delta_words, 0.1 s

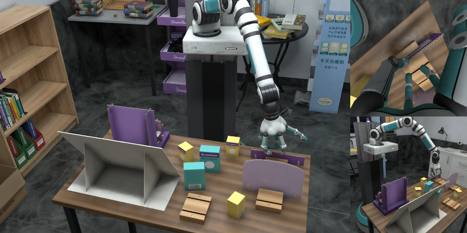R 355 957 1208, 19 98 -6, -32 0 -95, 42, tips 0 -10 147, 110 -36 130, 22 31 147, -23 32 146, -35 -11 147. Base. Camera 1035, -3 54 84, 100 6 0

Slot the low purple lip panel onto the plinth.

R left 1 down 1 tipaway 0 close 1t500499500i501500499m500500500r500500500l499500500
